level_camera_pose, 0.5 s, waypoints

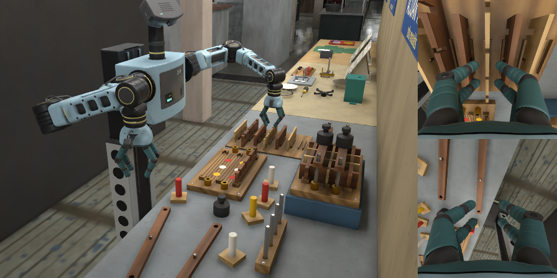R -191 476 897, 0 100 0, -100 0 5, 38, tips 19 -27 131, 19 27 131, -19 27 131, -19 -27 131. L 295 600 1599, -1 100 0, 92 0 -39, 27, tips 19 21 131, 19 -22 132, -19 -21 131, -19 21 131. Base. Camera 693, 0 39 92, 100 0 0
R452619474500600500400500505038t500500500i500500500m500500500r500500500 L574650650499600500592500461027t500500500i500500500m500500500r500500500 B500500500

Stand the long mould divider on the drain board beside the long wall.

L575661651500600500592500461027
